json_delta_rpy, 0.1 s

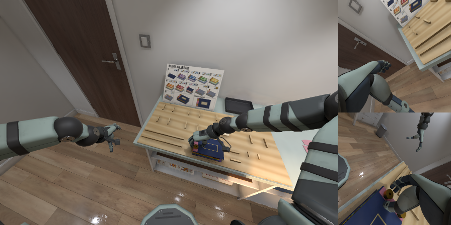R 423 -168 72, -1 1 -100, 23 97 1, 33, tips 12 17 104, 20 62 105, 5 62 105, -8 34 55. L 457 246 117, -1 1 -100, -100 -1 1, 81, tips 13 25 94, 18 -104 95, 4 -105 96, -11 -105 93. Base. Camera 135 -5 616, 71 -4 -71, -6 -100 0

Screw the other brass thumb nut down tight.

{"right": {"position": {"x": 0.0, "y": 0.6, "z": -0.3}, "rotation": {"roll": 0.0, "pitch": -0.1, "yaw": 11.8}}}
